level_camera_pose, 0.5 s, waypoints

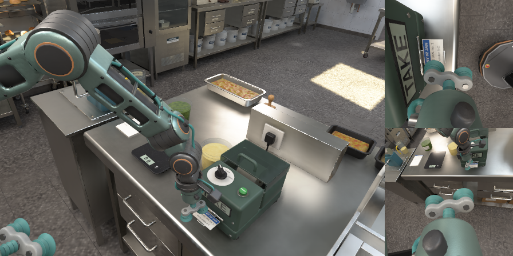R -204 341 220, 35 51 79, 90 6 -43, 40. L 29 598 468, 15 99 -6, -87 10 -48, 40. Camera 685, 2 56 82, 100 -4 0
R449585305535551579590506457040 L507649367515599494413510452040

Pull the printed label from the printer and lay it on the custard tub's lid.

L510656367487599493413485453040
